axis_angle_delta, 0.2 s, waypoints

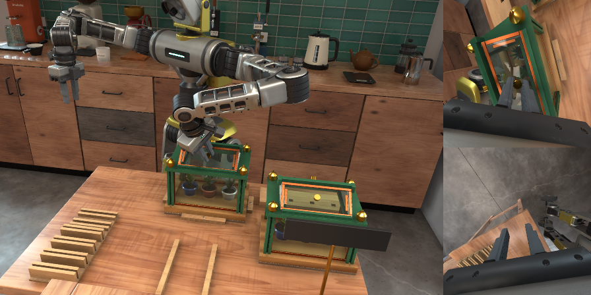R 390 -241 282, 0 0 -100, -98 -22 0, 32. L 278 286 207, -50 -1 -87, 86 -8 -50, 16. Base. Camera 1037 899 735, -71 -53 -46, -61 79 5

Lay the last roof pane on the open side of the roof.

right position: 0.0 0.0 0.0
left position: -0.1 0.0 -0.1; rotation: 0.32 -0.95 0.02 0.4; gripper: 3.3
base: 0.0 0.0 0.0
